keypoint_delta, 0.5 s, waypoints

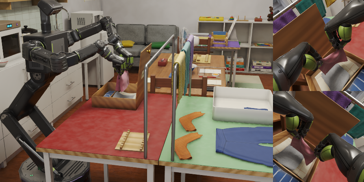R -100 527 2059, 14 97 18, 99 -14 -4, 0, tips 16 33 124, 22 46 124, 4 44 124, -12 47 122, -27 49 110. L -70 524 2142, 4 97 -23, -82 16 55, 0, tips 15 -32 124, 20 -47 124, 4 -45 125, -12 -47 122, -27 -49 110. Base. Camera 1527, 0 30 95, 100 1 0

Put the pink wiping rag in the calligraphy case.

R501501499t501512496i498493497m500499499l500500500 L501501499500499500500499500t501487496i500508496m500503498r500500500l500500500 B484505551
